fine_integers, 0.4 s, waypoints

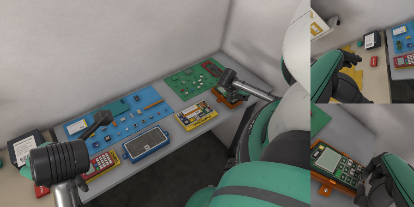R 218 -429 35, 0 0 -100, -47 -88 0, 4, tips 18 33 106, 18 60 108, 7 44 72, -10 41 63, -21 39 57. L 415 274 340, 0 0 -100, -100 0 0, 96, tips 15 12 123, 21 -106 124, 4 -106 125, -12 -107 122, -28 -104 102. Base. Camera 116 328 812, 39 -53 -75, -83 -56 -3
21829,-42941,3500,-30459,7614,14,358,1757,3314,10616,1846,5978,10814,652,4366,7161,-985,4055,6336,-2131,3944,5711,41482,27366,34044,22217,-22211,0,9600,1511,1203,12308,2108,-10568,12423,402,-10621,12530,-1250,-10690,12154,-2810,-10438,10221,0,0,0

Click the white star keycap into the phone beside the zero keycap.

21583,-42846,3368,-30460,7616,5,0,1755,3694,10609,1949,5151,10773,649,4332,7460,-993,4044,6598,-2103,3913,5944,41490,27366,34039,22217,-22211,1,9600,1511,1203,12308,2108,-10568,12423,402,-10621,12530,-1250,-10690,12154,-2810,-10438,10221,0,-4,3
